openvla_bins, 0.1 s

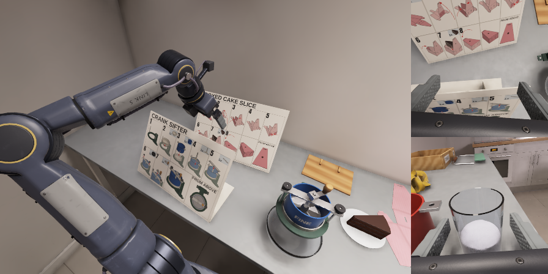R 931 605 332, 83 50 -24, -53 57 -63, 85. L 12 -66 619, 35 41 84, 71 47 -53, 110. Base. Head 35 42. Camera 723, 0 -74 -67

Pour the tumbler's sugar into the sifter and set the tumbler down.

128 128 128 128 128 128 103 128 128 128 128 128 128 255 128 128 128 128 128
